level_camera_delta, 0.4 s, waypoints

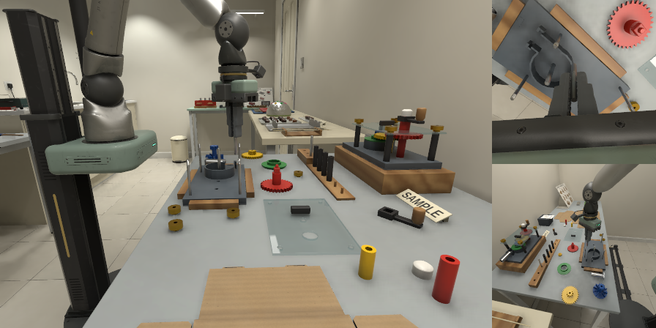R -28 98 629, 0 100 0, 75 0 -67, 7. Base. Camera 1029, 0 28 96, 100 1 0

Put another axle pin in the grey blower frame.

R458540462500500500493
